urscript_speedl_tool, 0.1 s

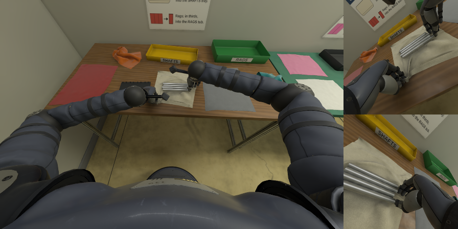R 108 485 490, 0 100 0, 22 0 97, 17, tips 15 31 125, 21 63 125, 4 63 125, -13 63 121, -28 66 110. L -94 488 382, 7 99 8, -5 9 -100, 0, tips 17 -48 120, 25 -57 126, 4 -53 124, -12 -50 122, -28 -52 109. Base. Head 3 58. Camera 1353, 0 85 53, 100 0 0

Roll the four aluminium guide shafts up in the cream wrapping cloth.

speedl(in_tool([0.017, -0.002, 0.000, 0.00, 0.00, 0.00]), a=5) # right
rq_move(210) # right
set_thumb([0.000, 0.000, 0.000]) # right
set_index([0.000, 0.000, 0.000]) # right
set_middle([0.000, 0.000, 0.000]) # right
set_ring([0.000, 0.000, 0.000]) # right
set_little([0.000, 0.000, 0.000]) # right
speedl(in_tool([0.000, 0.000, 0.000, 0.00, 0.00, 0.00]), a=5) # left
rq_move(255) # left
set_thumb([0.000, 0.000, 0.000]) # left
set_index([0.000, 0.000, 0.000]) # left
set_middle([0.000, 0.000, 0.000]) # left
set_ring([0.000, 0.000, 0.000]) # left
set_little([0.000, 0.000, 0.000]) # left
set_base([0.000, 0.000, 0.00])
set_head([0.00, 0.00])
